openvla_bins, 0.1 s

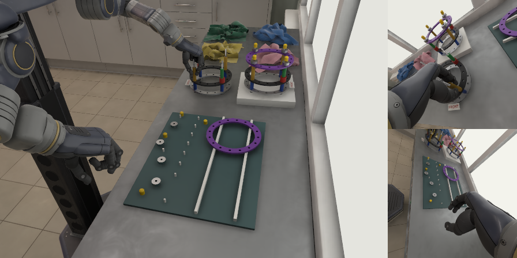R -194 86 590, 5 79 61, 75 -43 50, 33, tips 14 23 125, 24 71 125, 6 71 126, -10 40 66, -21 39 59. L 1 -232 1182, 7 79 61, -100 9 -1, 4, tips 15 -36 124, 23 -56 125, 6 -54 126, -10 -43 56, -22 -41 51. Base. Camera 641, -4 -79 -62

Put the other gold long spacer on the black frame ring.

132 126 132 128 125 126 86 128 128 128 128 128 128 128 128 128 128 128 128 128 128 128 129 127 128 128 128 128 0 128 130 129 128 128 128 128 127 129 128 128 128 128 128 128 128 128 128
